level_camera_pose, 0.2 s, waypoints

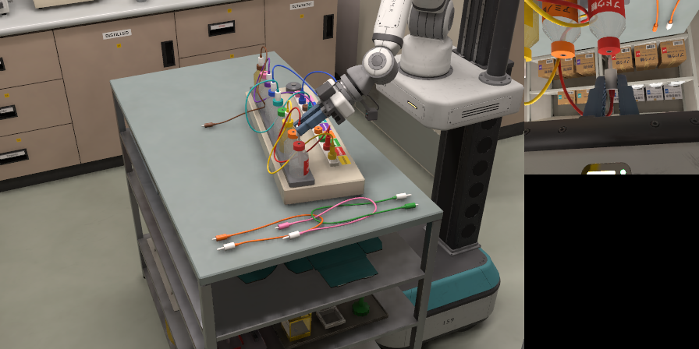R 70 731 1306, -79 59 -15, 19 1 -98, 14. Base. Camera 924, -1 55 84, 100 3 0
R517683576421559485519501402014 B500500500

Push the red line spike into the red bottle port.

R517683576420559485519501402000
